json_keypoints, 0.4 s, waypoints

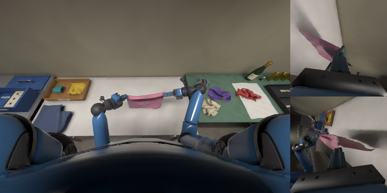R 464 -148 333, 13 85 -52, 44 -51 -74, 2. L 449 142 333, 68 -50 -54, 43 -32 84, 2. Base. Head 0 60. Camera 97 0 946, 50 0 -87, 0 -100 0
{"right": {"points": [448.8, -250.2, 394.9, 459.1, -142.9, 341.0, 468.7, -154.0, 325.0]}, "left": {"points": [367.2, 202.5, 397.6, 453.5, 138.9, 342.6, 444.2, 145.9, 324.2]}, "base": [0.0, 0.0, 0.000], "head": [0.001, 1.048]}

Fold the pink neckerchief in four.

{"right": {"points": [451.0, -250.4, 372.3, 462.3, -144.8, 315.6, 470.1, -155.5, 300.7]}, "left": {"points": [369.9, 203.8, 374.4, 455.8, 141.6, 317.2, 446.6, 148.2, 299.9]}, "base": [0.0, 0.1, 0.000]}
